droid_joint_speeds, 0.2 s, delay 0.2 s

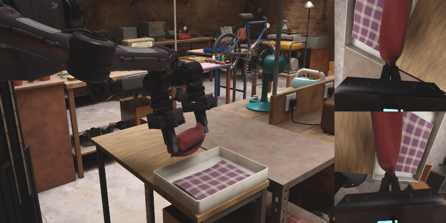R joints 72 9 -91 79 -84 -31 97, 492 -11 120, 22 -12 -97, 86 -45 25, 5. L joints 21 -7 8 83 -48 -91 -75, 580 152 122, 22 -12 -97, -86 45 -25, 4. Torso joints 882. Base. Camera 631 -893 526, -16 94 -30, 99 16 -3

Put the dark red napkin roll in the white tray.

[0.12, -0.08, -0.20, -0.16, 0.12, 0.32, 0.39, 1.00, 0.42, 0.08, -0.15, -0.68, -0.03, 0.13, -0.30, 1.00, 0.000, 0.000, 0.000, 0.00]
